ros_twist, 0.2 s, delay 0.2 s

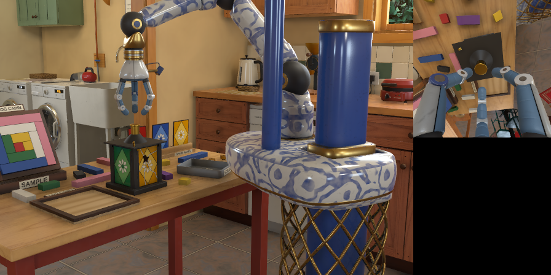R 278 413 242, 0 0 -100, -94 34 0, 42, tips 0 -29 147, 25 15 147, -25 14 147. Base. Camera -1143 913 441, 87 -46 -19, -46 -89 0

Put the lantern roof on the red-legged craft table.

twist: {linear: {x: 0.007, y: -0.002, z: -0.097}, angular: {x: 0.00, y: 0.00, z: 0.00}}
gripper: {position: 0.038}
thumb: {thumb_x: 0.000, thumb_y: 0.007, thumb_z: 0.000}
index: {index_x: -0.010, index_y: -0.005, index_z: -0.001}
middle: {middle_x: 0.008, middle_y: -0.004, middle_z: 0.000}
cmd_vel: {linear: {x: 0.000, y: 0.000}, angular: {z: 0.00}}
